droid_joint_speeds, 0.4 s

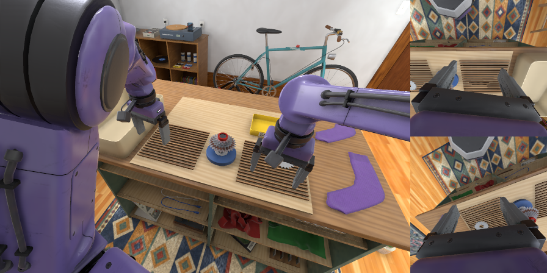R joints 148 3 49 93 -3 -82 77, 420 13 1071, 1 0 -100, 0 100 0, 94. L joints 162 -13 -34 113 44 -72 -22, 396 391 1055, 1 -1 -100, 0 100 -1, 94. Torso joints 714. Base. Head 29 43. Camera 97 38 1440, 65 35 -67, 48 -88 1

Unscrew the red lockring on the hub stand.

[0.01, 0.01, 0.00, 0.02, 0.00, 0.00, 0.00, 0.00, 0.02, -0.01, 0.00, 0.02, 0.00, 0.00, -0.01, 0.00, 0.000, 0.149, 0.017, 0.558, 0.00, 0.00]
